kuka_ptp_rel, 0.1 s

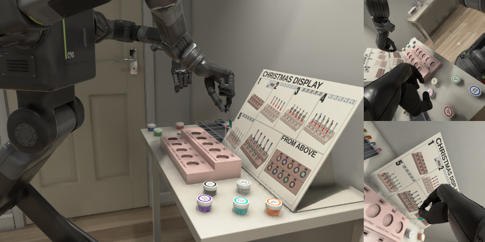R joints 111 6 -120 103 52 -71 80, 497 12 178, 24 -36 -90, 91 40 9, 0, tips 16 41 124, 16 55 125, 6 45 63, -10 44 55, -22 42 51. L joints 33 89 -40 119 116 -60 -60, 317 313 162, 1 0 -100, -19 98 0, 12, tips 17 -28 106, 17 -66 108, 6 -43 74, -10 -40 66, -22 -39 60. Torso joints 304. Base. Camera 488 -840 367, -13 96 -26, 99 13 0

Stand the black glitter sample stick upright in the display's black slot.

R: PTP_REL {A1 -0.84, A2 0.40, A3 0.77, A4 0.28, A5 -0.65, A6 -0.91, A7 -0.29}
R: GRIP(0.5)
